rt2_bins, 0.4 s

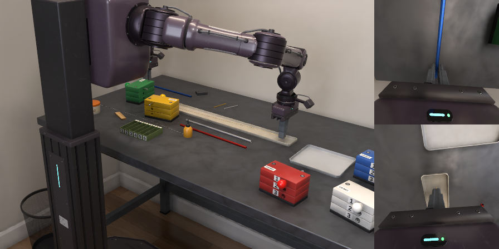R 483 -421 825, 0 2 -100, -100 -2 0, 0. L 606 379 814, 0 0 -100, -100 -3 0, 7. Base. Camera -856 -1112 1502, 70 59 -40, 65 -76 1

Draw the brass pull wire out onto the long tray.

0 128 128 124 125 129 128 204 127 128 128 128 128 128 196 128 128 128
